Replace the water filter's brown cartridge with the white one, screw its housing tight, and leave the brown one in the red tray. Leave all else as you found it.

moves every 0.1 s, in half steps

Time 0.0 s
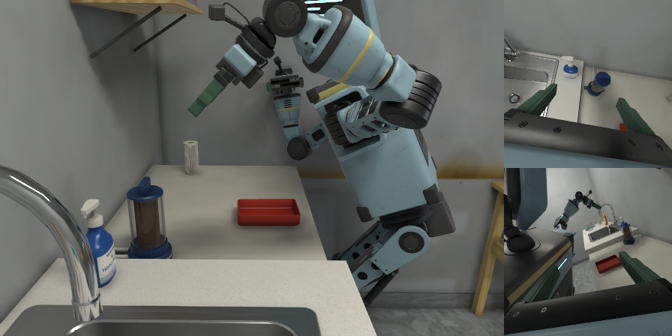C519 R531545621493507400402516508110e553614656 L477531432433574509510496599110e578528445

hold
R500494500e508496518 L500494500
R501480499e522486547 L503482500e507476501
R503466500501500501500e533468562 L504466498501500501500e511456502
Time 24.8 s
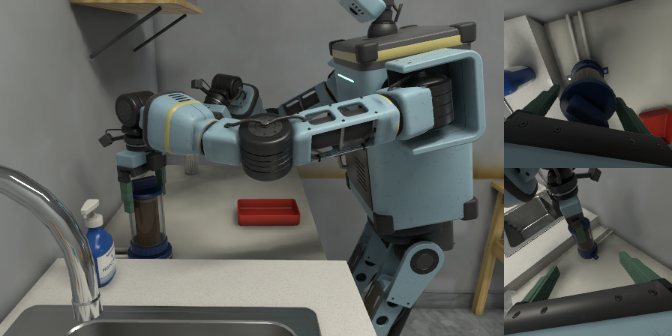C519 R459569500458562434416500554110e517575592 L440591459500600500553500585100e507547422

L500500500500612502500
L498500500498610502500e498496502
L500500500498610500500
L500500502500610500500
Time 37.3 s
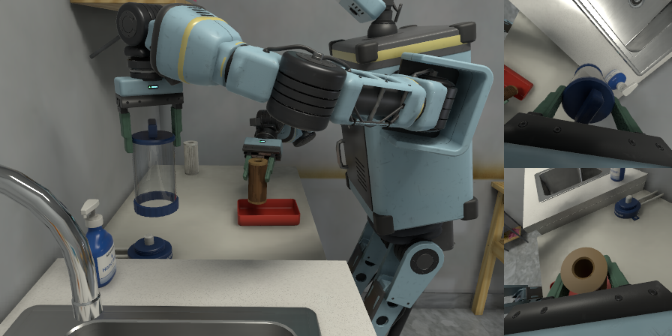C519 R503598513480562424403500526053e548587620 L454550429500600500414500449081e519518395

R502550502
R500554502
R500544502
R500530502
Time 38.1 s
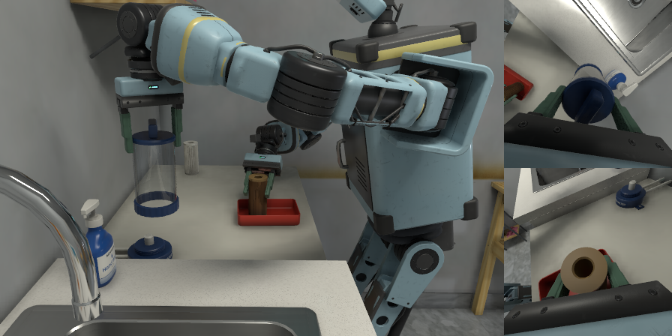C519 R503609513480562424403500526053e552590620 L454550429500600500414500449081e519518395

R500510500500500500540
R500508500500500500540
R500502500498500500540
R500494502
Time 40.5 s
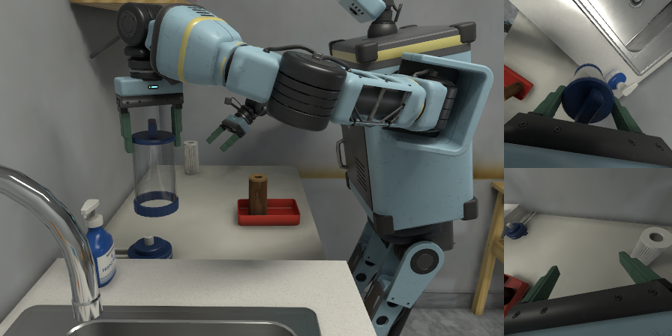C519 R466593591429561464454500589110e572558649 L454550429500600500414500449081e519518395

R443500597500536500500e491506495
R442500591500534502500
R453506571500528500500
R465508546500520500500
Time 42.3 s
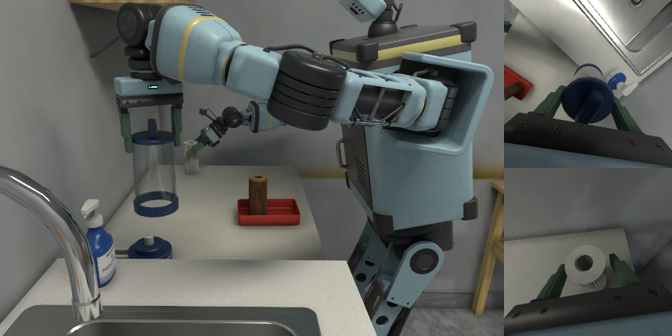C519 R438608615421560486482500598077e557573637 L454550429500600500414500449081e519518395

R485514496
hold
R500500502
R502500502500500500460
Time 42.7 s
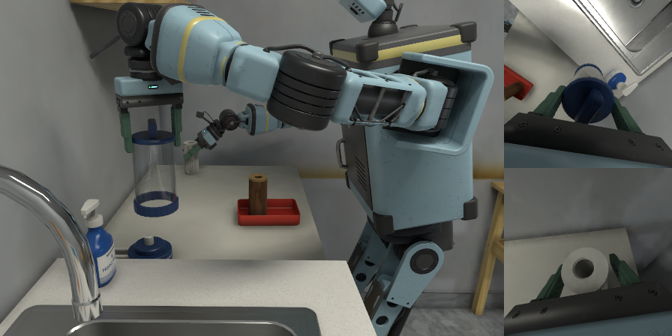C519 R436610614421560486482500598077e555575635 L454550429500600500414500449081e519518395

R500500502500500500460
R500500500500500500460
R500500500500500500460
R500500500500500500490
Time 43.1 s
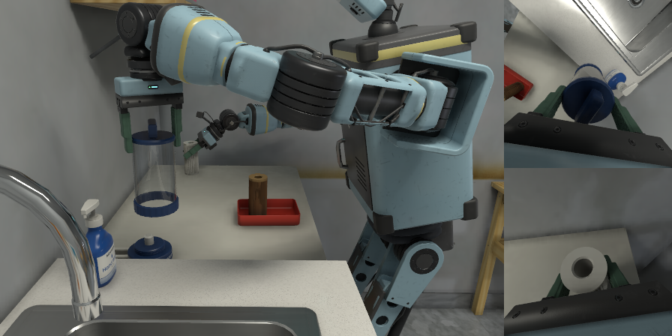C519 R436610614422560486482500598053e555574635 L454550429500600500414500449081e519518395

R500500500500500500490
R500500500500500500490
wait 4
R499480496
R500462486500498500500
R499454456500492500500
R499462423500488500500
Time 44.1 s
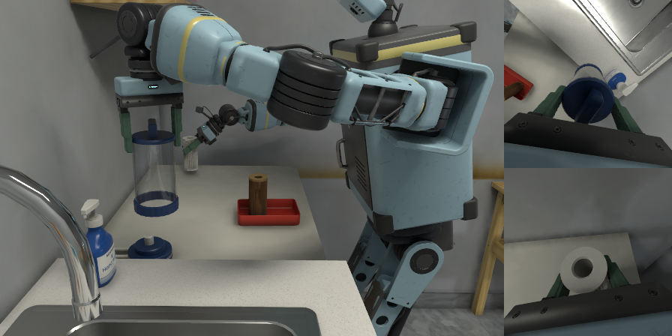C519 R436604610422560484480500598053e554573636 L454550429500600500414500449081e519518395

R497470401500486500500
R496480391500486500500
R497488387500486500500
R497492387500484500500
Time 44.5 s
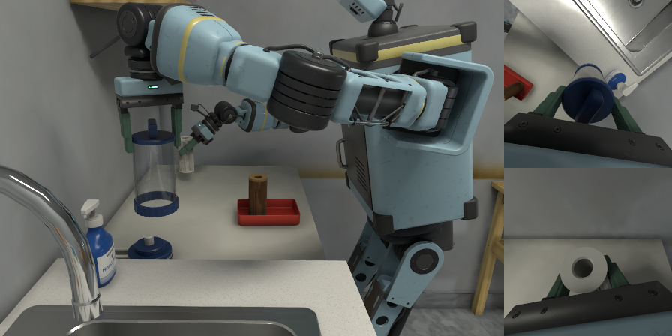C519 R435599587424561476470500595053e547577629 L454550429500600500414500449081e519518395

R497492389500484500500
R497494387500484502500
R499496389500484500500
R499494389498484500500
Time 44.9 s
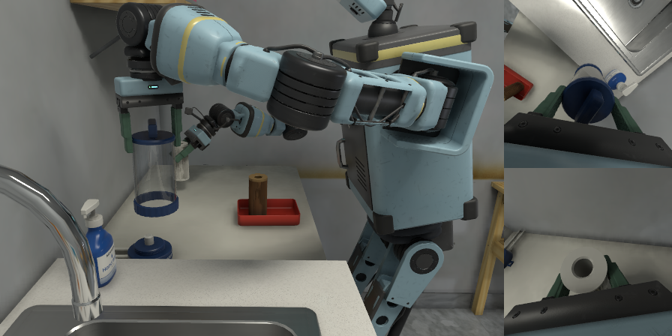C519 R434598563427560467459500591053e539581619 L454550429500600500414500449081e519518395

R499494389498484500500
R499494387500484500500e458506446
R499492389500484500500
R499492389500484500500
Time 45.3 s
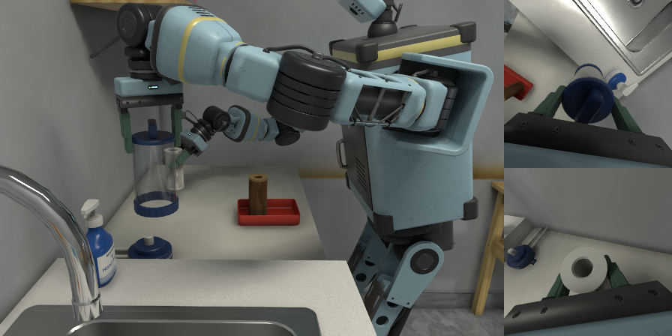C519 R434597538432560458448500585053e531583607 L454550429500600500414500449081e519518395

R499490389500484500500
R501490388500484500500
R501490388500482500500
R501490388500482500500
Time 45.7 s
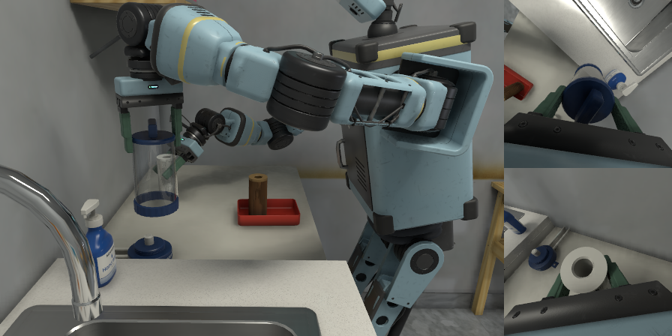C519 R434595514438560450438500578053e522582592 L454550429500600500414500449081e519518395

R501486388500482500500
R504486390500482500500
R504484390498482500500
R504484390498482500500
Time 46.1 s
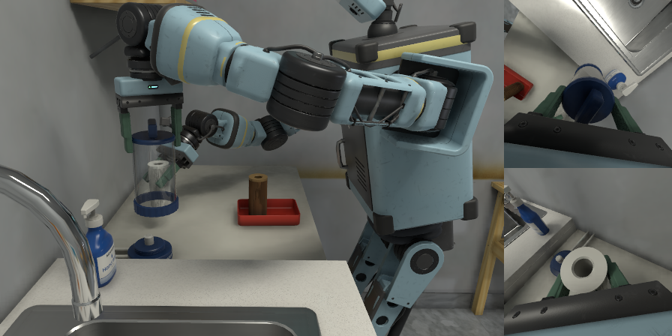C519 R434592490445560442428501569053e516578576 L454550429500600500414500449081e519518395

R504482390500482502500
R504482390500482502500
R504486394500482500500
R506494402500484500500
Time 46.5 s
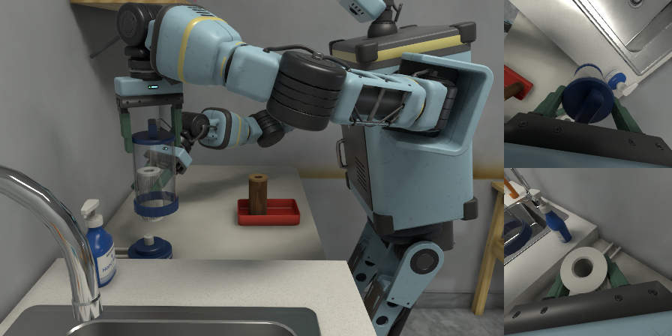C519 R435589466453560435419500558053e512569557 L454550429500600500414500449081e519518395

R504508428500488500500
R503520459500490500500
R502516486
hold
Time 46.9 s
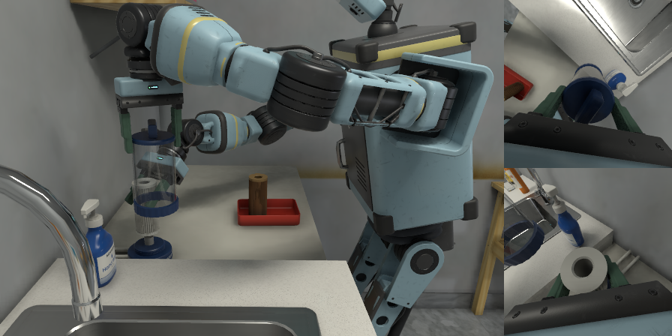C519 R435591455458560432415500552053e512565547 L454550429500600500414500449081e519518395

R500500500
hold
hold
R500508502
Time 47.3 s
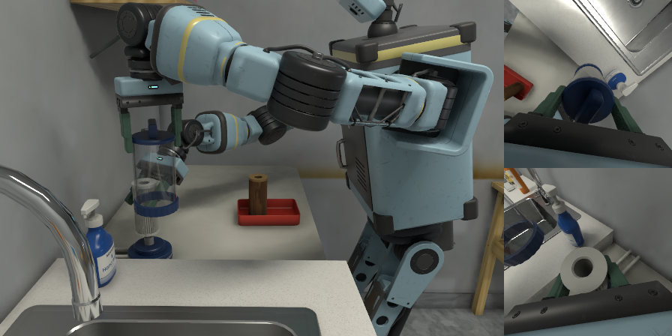C519 R435592455458560432415500552053e512565547 L454550429500600500414500449081e519518395

R500516502
R500520500
R502518500
R502520500
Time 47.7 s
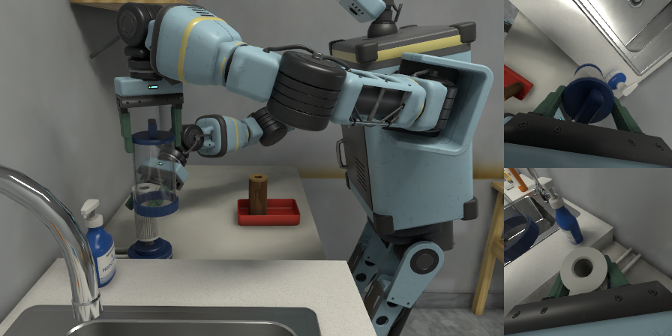C519 R435595455458560432415500552053e513566547 L454550429500600500414500449081e519518395

R500520500
R500520500
R500520500
R500514500
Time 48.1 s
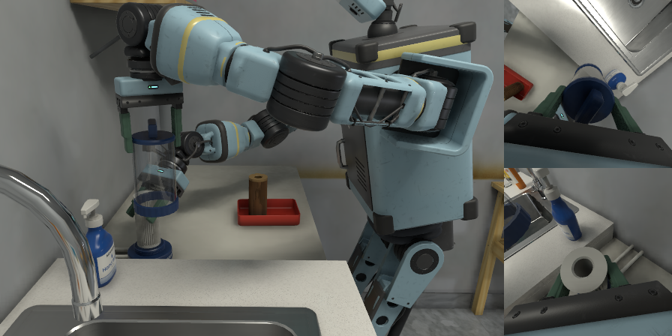C519 R435600455458560432415500552053e514567546 L454550429500600500414500449081e519518395

hold
hold
R500504500500500500540
R500504500500500500540
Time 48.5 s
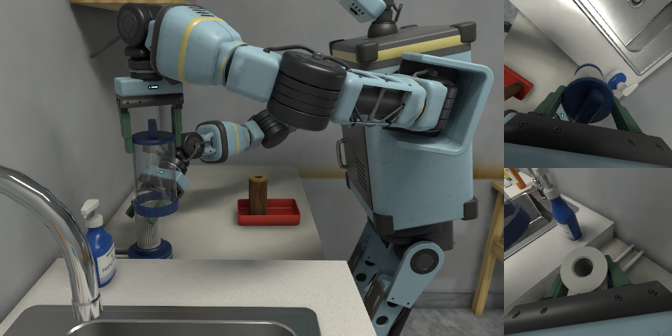C519 R435600455458560432415500552064e514567546 L454550429500600500414500449081e519518395

R500502500500500500540
R500496502500500500527
R506486511
R512474522 L498498502
